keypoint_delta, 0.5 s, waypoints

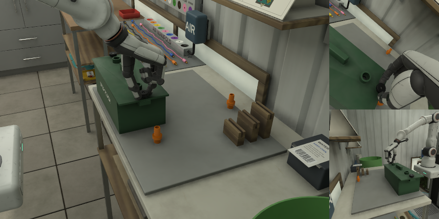R -61 451 842, -1 100 0, 88 1 47, 8, tips 14 46 177, 28 88 179, 9 63 99, -14 58 89, -31 58 80. Base. Camera 612, 0 52 85, 100 0 0

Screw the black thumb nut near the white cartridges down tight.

R500500500491500496507500504t506493500i495506500m500500500r500500500l501500500 B500500500
